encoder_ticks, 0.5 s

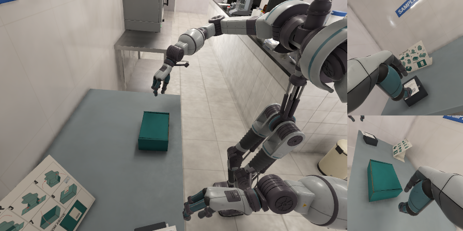R joints 73 61 -84 110 70 -31 3, 638 -182 962, 12 12 -99, 65 74 17, 22, tips 22 28 153, 22 88 154, 8 54 92. L joints -25 42 24 122 25 -28 24, 508 526 958, 54 5 -84, -84 -8 -54, 39, tips 22 -27 153, 29 -86 154, 6 -87 154. Torso joints 559. Base. Camera 637 792 1575, -8 -77 -63, -100 4 8
2881,2746,1088,3297,2847,1690,2077,22,22,28,153,22,88,154,8,54,92,1766,2527,2322,3436,2328,1735,2326,39,22,-27,153,29,-86,154,6,-87,154,559,0,0,2048

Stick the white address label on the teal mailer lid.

2882,2746,1088,3298,2846,1689,2078,22,22,28,153,22,88,154,8,54,92,1766,2473,2366,3418,2291,1750,2325,38,22,-28,153,29,-88,154,6,-89,154,559,0,0,2048
